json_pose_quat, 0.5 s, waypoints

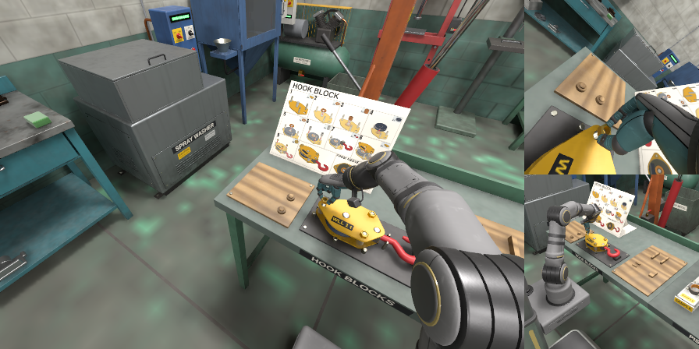R 471 269 76, 0 1 -100, 29 96 1, 6, tips 13 26 104, 13 52 105, 5 37 53. Base. Camera 9 203 589, 61 38 -70, 53 -85 0
{"arm": {"position": [0.471, 0.269, 0.076], "rotation": [0.002, -0.146, -0.989, -0.003], "gripper": 0.006, "thumb": [0.013, 0.026, 0.104], "index": [0.013, 0.052, 0.105], "middle": [0.005, 0.037, 0.053]}, "base": [0.000, 0.000, 0.000]}

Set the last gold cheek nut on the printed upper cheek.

{"arm": {"position": [0.471, 0.269, 0.068], "gripper": 0.000, "thumb": [0.014, 0.042, 0.099], "index": [0.016, 0.037, 0.099]}}
